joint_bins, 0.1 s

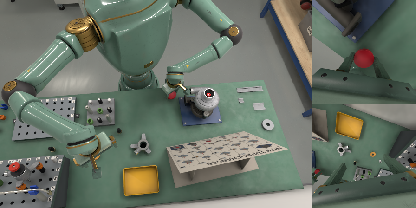R joints 107 69 -90 95 138 -123 70, 462 -421 285, 0 0 -100, 0 -100 0, 110. L joints 87 14 -113 113 96 -83 128, 324 26 44, -2 0 -100, 2 -100 0, 55. Torso joints 357. Base. Camera 683 -344 1014, -33 25 -91, 58 81 1

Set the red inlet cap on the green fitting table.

128 128 128 128 128 128 128 255 124 127 127 124 124 130 126 100 128 128 128 128
